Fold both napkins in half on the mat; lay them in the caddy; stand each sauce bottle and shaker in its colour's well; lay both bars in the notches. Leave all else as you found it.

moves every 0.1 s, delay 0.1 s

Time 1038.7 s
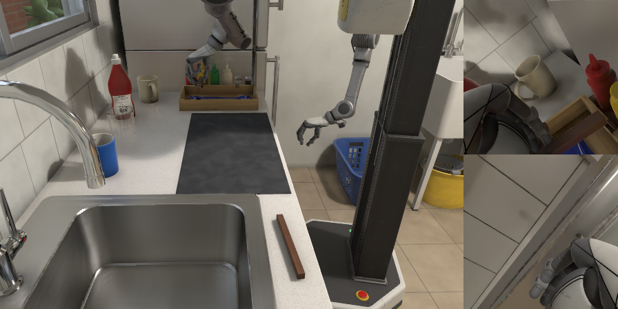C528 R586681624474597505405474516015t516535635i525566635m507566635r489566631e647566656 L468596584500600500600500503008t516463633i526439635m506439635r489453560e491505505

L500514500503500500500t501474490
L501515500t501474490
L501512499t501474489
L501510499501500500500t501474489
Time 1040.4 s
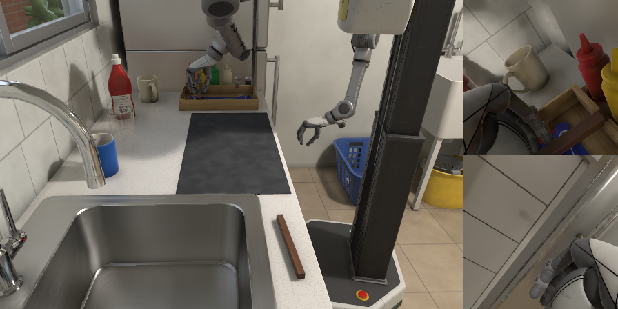C528 R586681624474597505405474516015t516535635i525566635m507566635r489566631e647566656 L468606585500600503600500503012t516466634i527437636m506437635r489453560e493513505

Lt499506500i500491500m500493500r500502503
Li499493500r500501505
Lt500502501r500501506
Lt500499501r500501506
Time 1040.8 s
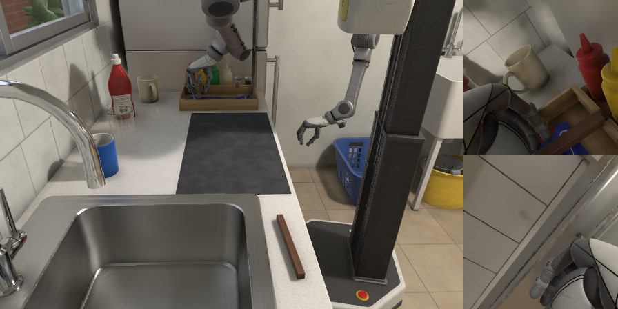C528 R586681624474597505405474516015t516535635i525566635m507566635r489566631e647566656 L468606585500600503600500503024t515471634i526430636m506431635r489455563e493513505

Lt500498500r500501505
Lr500502504
Lr500501502
hold
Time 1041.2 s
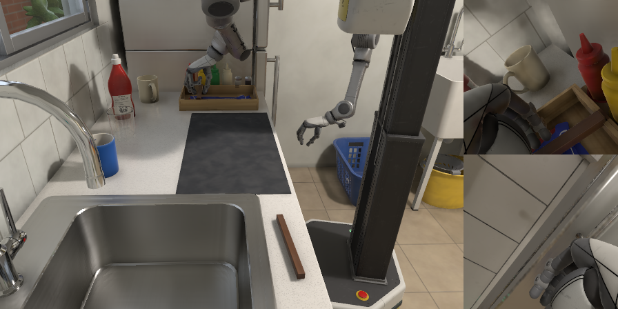C528 R586681624474597505405474516015t516535635i525566635m507566635r489566631e647566656 L468606585500600503600500503024t515469634i526429636m506430635r489456571e493513505

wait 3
L500499498
hold
hold
L501498499e500496503
L501488498
